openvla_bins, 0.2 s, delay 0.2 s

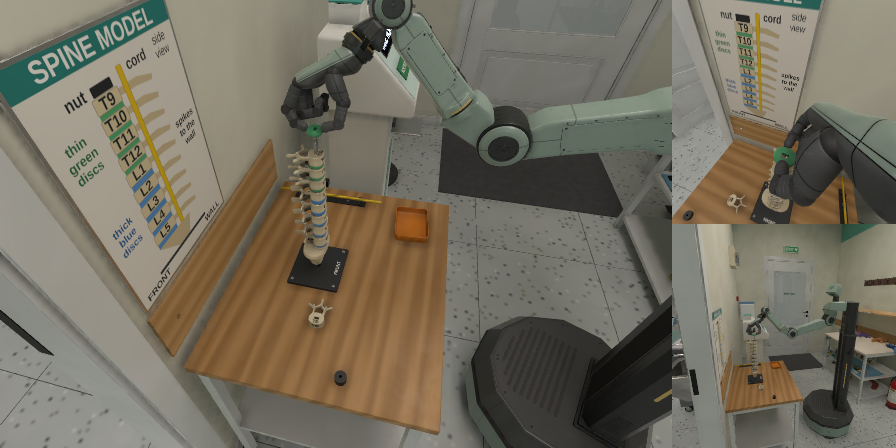R -43 -181 739, -7 95 30, -97 -13 20, 13, tips 23 34 129, 23 79 130, 8 53 82, -13 49 72. Base. Camera 825, -1 -71 -71

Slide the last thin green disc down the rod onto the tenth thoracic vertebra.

128 129 128 128 128 128 20 128 128 128 128 128 128 128 128 128 128 128 128 128 128 128
